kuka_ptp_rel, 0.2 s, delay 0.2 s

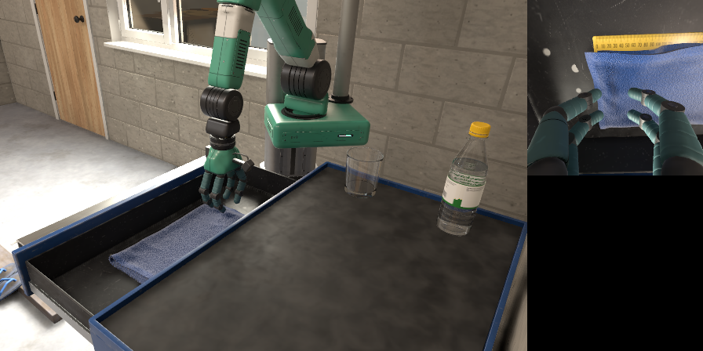R joints 43 37 127 0 17 3, 343 -261 53, 0 0 -100, 70 -71 0, 37, tips 18 -26 146, 18 27 147, -18 26 146, -18 -26 146. Torso joints 839. Camera 1226 -297 572, -88 13 -45, 14 99 2

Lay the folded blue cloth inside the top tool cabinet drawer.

PTP_REL {A1 3.82, A2 1.52, A3 -9.33, A4 6.17, A5 9.04, A6 -8.49}
GRIP(36.4)
